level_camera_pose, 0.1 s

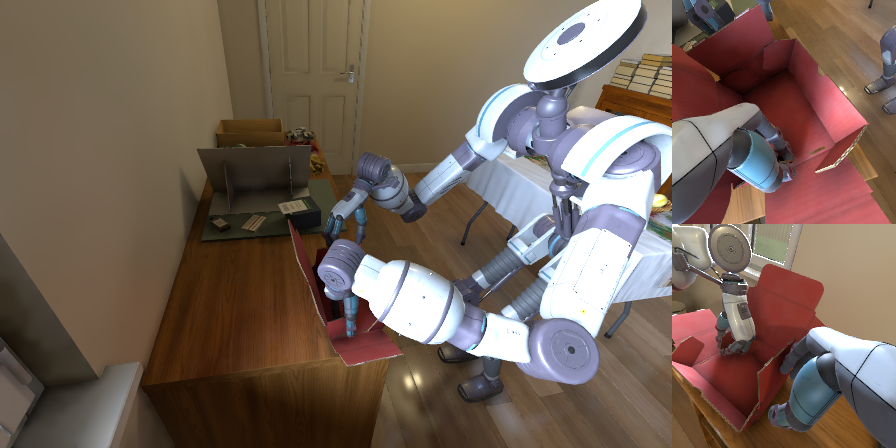R 59 603 781, 6 95 -29, -85 -10 -51, 57, tips 22 19 153, 29 96 155, 6 97 154. L 56 702 546, 17 92 -36, 26 -39 -88, 0, tips 25 -46 152, 32 -65 154, 6 -65 151. Base. Camera 726, 2 56 83, 100 -4 0
R515651445506595471415490449057t500500500i500500500m500500500 L514675387517592464526461412000t500500500i500500500m500500500 B500500500

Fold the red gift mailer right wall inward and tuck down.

R519651442491597476414481453073t500491500i501513499m500509500 L515678386520590460524456413000t499471489i496518492m500502500
